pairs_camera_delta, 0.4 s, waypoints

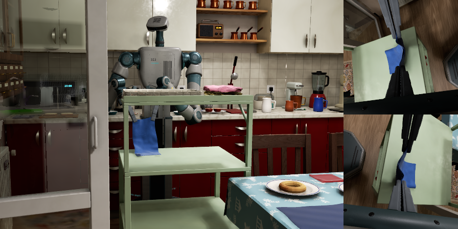R -226 37 2362, 41 90 -16, 18 -25 -95, 2. L -117 29 2383, -25 92 -31, -18 27 95, 2. Base. Camera 1301, 1 -99 -12

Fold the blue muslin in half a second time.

R: position x=+0 y=-19 z=+0 rotation rx=+5.1 ry=-0.6 rz=+1.0 grip=-2 | L: position x=+9 y=-13 z=+4 rotation rx=+6.4 ry=-0.4 rz=+0.7 grip=-2 | base forward=+0 left=+0 turn_left=+0.0
